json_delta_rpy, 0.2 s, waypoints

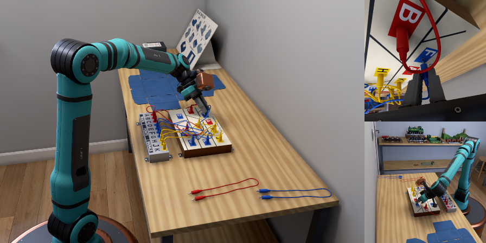R 695 186 874, 33 -57 -76, 87 50 1, 12. Camera 20 -980 1604, 37 78 -51, 90 -43 1

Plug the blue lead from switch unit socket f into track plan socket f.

{"arm": {"position": {"x": -2.8, "y": 4.0, "z": -3.8}, "rotation": {"roll": 0.5, "pitch": 0.5, "yaw": 0.0}, "grip": 0.00}}
